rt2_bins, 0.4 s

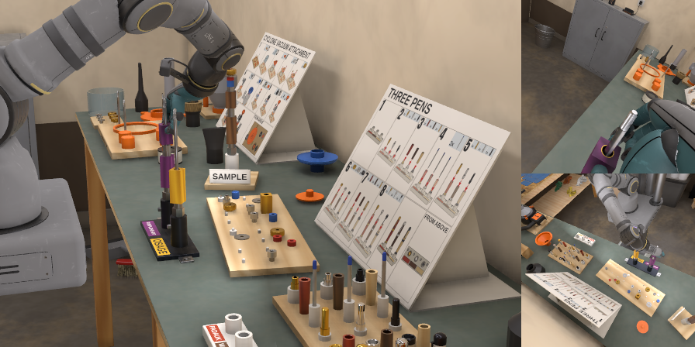R 366 318 970, -36 2 -93, 1 100 2, 9, tips 15 23 91, 15 53 92, 5 37 56. Base. Camera 91 -1221 1339, 27 92 -28, 96 -29 -1

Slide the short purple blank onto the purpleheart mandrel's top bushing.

0 128 128 126 128 128 128 235 127 128 128 127 129 128 128 128 128 128 128 128
